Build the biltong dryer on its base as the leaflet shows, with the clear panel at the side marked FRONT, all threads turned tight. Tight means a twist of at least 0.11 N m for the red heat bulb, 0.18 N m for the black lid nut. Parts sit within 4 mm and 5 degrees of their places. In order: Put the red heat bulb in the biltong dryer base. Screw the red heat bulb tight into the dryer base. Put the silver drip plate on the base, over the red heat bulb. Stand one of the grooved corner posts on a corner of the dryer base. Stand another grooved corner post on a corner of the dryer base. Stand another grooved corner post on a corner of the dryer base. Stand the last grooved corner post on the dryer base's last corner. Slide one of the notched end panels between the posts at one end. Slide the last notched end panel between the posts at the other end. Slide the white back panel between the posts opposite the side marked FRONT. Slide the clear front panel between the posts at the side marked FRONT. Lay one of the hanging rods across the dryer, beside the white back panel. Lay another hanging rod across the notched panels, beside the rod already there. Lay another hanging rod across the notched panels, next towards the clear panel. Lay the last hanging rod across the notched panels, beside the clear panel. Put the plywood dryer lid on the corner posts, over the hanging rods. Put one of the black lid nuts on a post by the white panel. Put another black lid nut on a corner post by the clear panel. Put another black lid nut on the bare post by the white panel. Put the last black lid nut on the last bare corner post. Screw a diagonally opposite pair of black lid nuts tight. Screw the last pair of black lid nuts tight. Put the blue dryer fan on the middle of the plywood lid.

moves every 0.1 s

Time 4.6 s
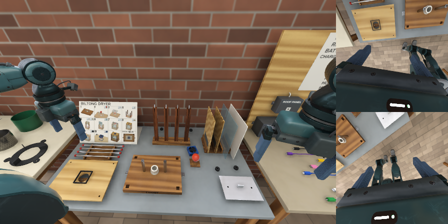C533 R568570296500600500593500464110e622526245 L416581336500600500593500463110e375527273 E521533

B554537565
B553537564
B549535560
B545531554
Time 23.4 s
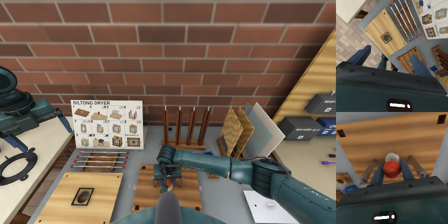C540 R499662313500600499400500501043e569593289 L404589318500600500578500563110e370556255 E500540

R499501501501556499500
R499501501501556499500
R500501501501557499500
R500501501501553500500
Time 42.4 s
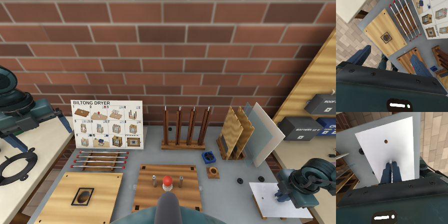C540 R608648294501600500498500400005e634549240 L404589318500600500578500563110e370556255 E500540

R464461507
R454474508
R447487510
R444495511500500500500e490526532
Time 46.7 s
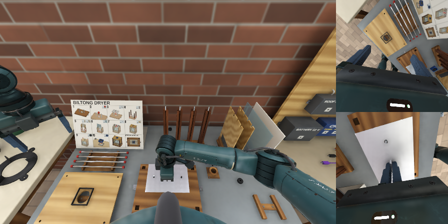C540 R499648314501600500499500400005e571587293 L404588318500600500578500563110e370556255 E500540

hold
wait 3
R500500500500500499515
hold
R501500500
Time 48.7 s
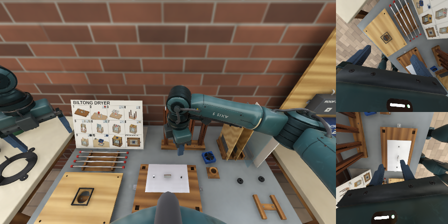C540 R511605324503600501530500405044e582560304 L404589318500600500578500563110e370556255 E500540

R539472533500470499500e526466497
R539475535501469499500
R538479537501468498500
R537483541501467498500
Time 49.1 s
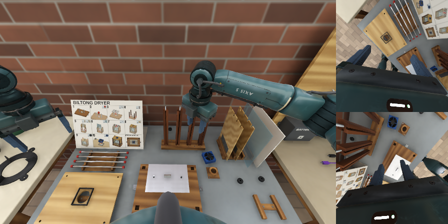C540 R528594339504600504570500428044e592548302 L404588318500600500578500563110e370556255 E500540

R534487545501467499500
R532491548502467499500
R528496549502469499500
R525500548502471499500
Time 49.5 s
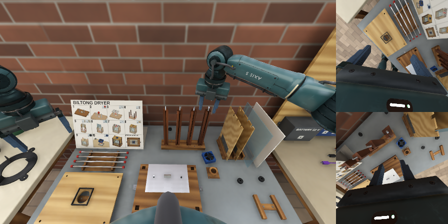C540 R542590360503600507595500469044e593544302 L404588318500600500578500563110e370556255 E500540

R519504540502475499500
R514508530502481500500
R507513518501489500500
R503516508501495499500
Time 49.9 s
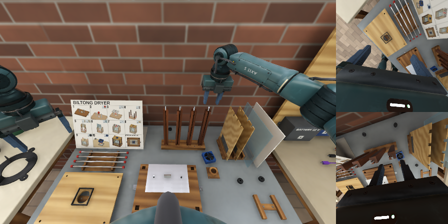C540 R549593373500600509600500497044e588544304 L404588318500600500578500563110e370556255 E500540

R500512502
hold
hold
hold
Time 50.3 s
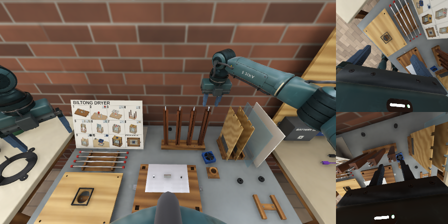C540 R549596374501600510600499498044e588545304 L404588318500600500578500563110e370556255 E500540

hold
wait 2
R500510502
R501521503500501501500
R501529504
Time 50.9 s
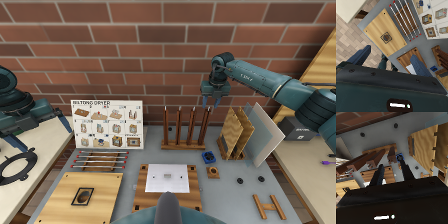C540 R549601374500600510600500498044e587547304 L404588318500600500578500563110e370556255 E500540

R501531505
R500531504
R500529503
R500523502500501500500
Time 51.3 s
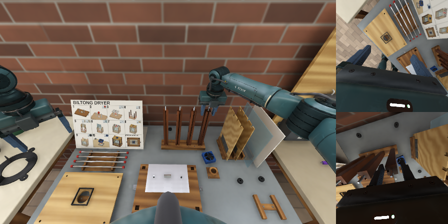C540 R550613376500600509600500497044e585553304 L404588318500600500578500563110e370556255 E500540

R500516502
R500508501
R500503500
R500500500
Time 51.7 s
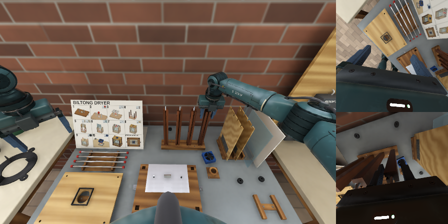C540 R550619376500600509600500496044e583555304 L404588318500600500578500563110e370556255 E500540

R500500500500500500468
hold
hold
hold
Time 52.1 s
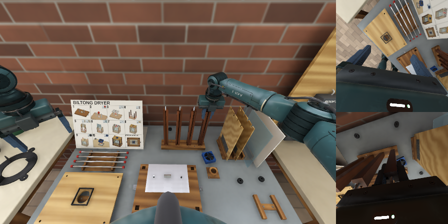C540 R550619376500600509600500496026e583555304 L404588318500600500578500563110e370556255 E500540

hold
hold
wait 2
R500487500
R500475499
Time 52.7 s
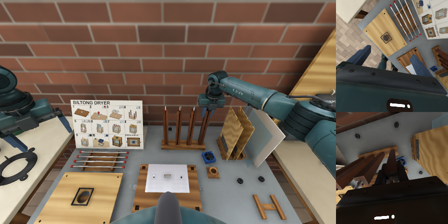C540 R550615376500600509600500496026e584554304 L404588318500600500578500563110e370556255 E500540

R499472493500503500500
R497478485500508500500
R495488472500515500500
R492496458499522500500
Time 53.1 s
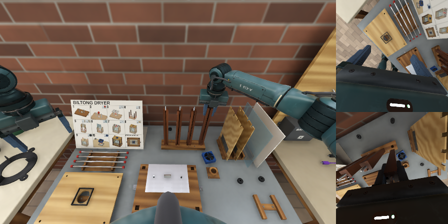C540 R548607367502599510598500480026e590551302 L404588318500600500578500563110e370556255 E500540

R490500448499527500500
R488501444500530500500
R488501443499530500500
R488501441499530500500
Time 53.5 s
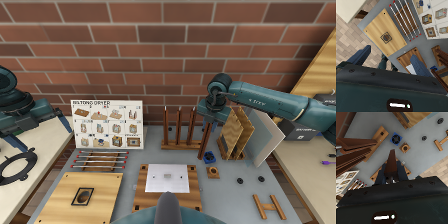C540 R543607343506600508580500440026e601552296 L404588318500600500578500563110e370556255 E500540

R488501441499530500500
R488501442499530500500
R488502442499531500500
R488501442500531500500
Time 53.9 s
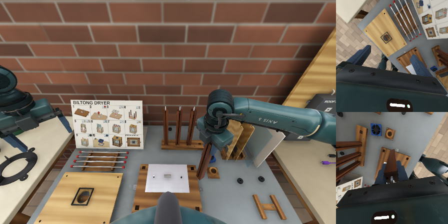C540 R538607321509600505550500414026e604556293 L404588318500600500578500563110e370556255 E500540

R488501442500530500500
R488501444499529500500e497504502
R490502452499525500500e495500504
R492503463499520500500
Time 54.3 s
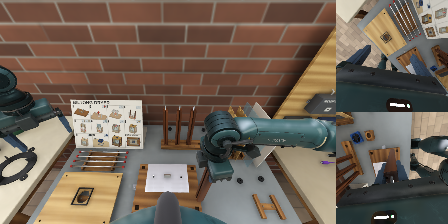C540 R533608295510599501507500400026e603558293 L404589318500600500578500563110e370556255 E500540

R494508476499512500500
R497512488499506500500
R499509496
hold
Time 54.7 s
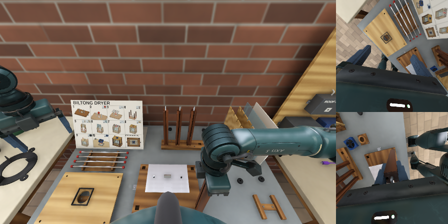C540 R532612290510599499498499400026e602561293 L404589318500600500578500563110e370556255 E500540

hold
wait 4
R499501501
R499503501
R499505501
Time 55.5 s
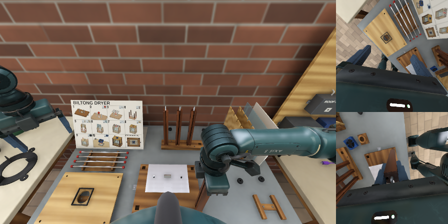C540 R532613291510599499498499400026e602562293 L404589318500600500578500563110e370556255 E500540

R500505501
R500505500
R500505500
R500505500
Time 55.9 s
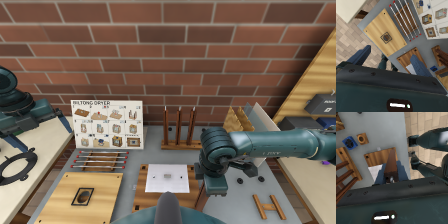C540 R532615291510599499499499400026e602563293 L404589318500600500578500563110e370556255 E500540

R500505500
R500505500
R500505500
R500505500
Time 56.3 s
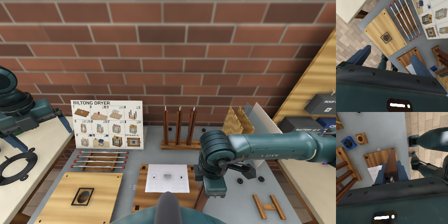C540 R532617291510599499499499400026e602564292 L404589318500600500578500563110e370556255 E500540

R500505500
R500504500
R500500500
hold
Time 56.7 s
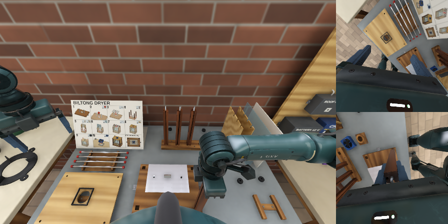C540 R532618291510599499499499400026e602564292 L404589318500600500578500563110e370556255 E500540

hold
hold
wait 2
R500500500500500500518
hold
